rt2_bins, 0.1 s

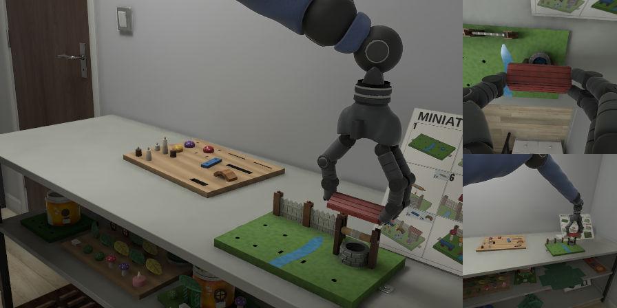R 237 -1216 140, -1 1 -100, -25 -97 0, 94, tips 0 -60 177, 15 57 178, -15 57 178. Base. Camera -589 -1389 475, 85 44 -30, 47 -88 2

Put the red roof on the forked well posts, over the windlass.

0 130 127 125 127 127 130 121 128 128 128 128 128 128 128 128 128 128 128 128
